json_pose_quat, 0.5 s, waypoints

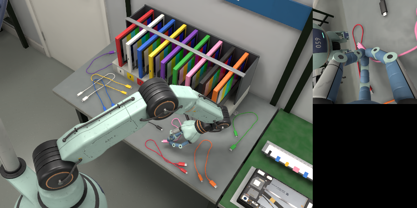R 409 -137 48, -42 59 -69, 41 -56 -72, 0, tips 0 -6 146, 7 4 146, -7 4 145. Base. Camera -185 -526 1205, 48 38 -79, 61 -79 -1
{"arm": {"position": [0.409, -0.137, 0.048], "rotation": [0.375, -0.874, -0.284, 0.120], "gripper": 0.000, "thumb": [0.000, -0.006, 0.146], "index": [0.007, 0.004, 0.146], "middle": [-0.007, 0.004, 0.145]}, "base": [0.000, 0.000, 0.000]}

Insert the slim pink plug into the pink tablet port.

{"arm": {"position": [0.393, -0.097, 0.109], "rotation": [0.306, -0.951, -0.024, 0.043], "thumb": [0.000, -0.002, 0.143], "index": [0.002, 0.001, 0.142], "middle": [-0.002, 0.001, 0.143]}}
